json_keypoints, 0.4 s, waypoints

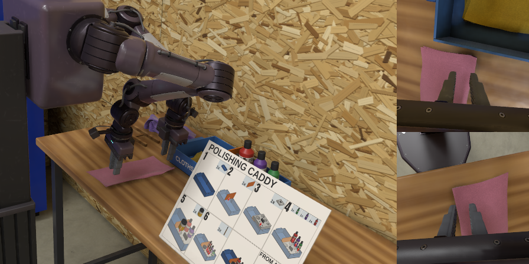R 237 12 66, -2 22 -98, 7 97 22, 20. L 442 20 66, -1 21 -98, 8 -97 -21, 22. Base. Camera -494 -1306 846, 58 72 -39, 80 -60 8
{"right": {"points": [238.7, -14.8, 182.7, 235.4, -8.0, 61.2, 238.2, 31.2, 70.0]}, "left": {"points": [443.2, -5.4, 183.4, 443.6, -0.7, 61.6, 440.1, 40.4, 70.5]}, "base": [0.0, 0.0, 0.000]}

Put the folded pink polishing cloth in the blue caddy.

{"right": {"points": [264.7, -3.6, 193.9, 246.7, -7.1, 73.3, 260.7, 34.6, 78.1]}, "left": {"points": [428.0, 42.7, 195.5, 434.2, 31.9, 73.9, 417.6, 74.9, 78.0]}, "base": [-0.1, -0.1, 0.000]}
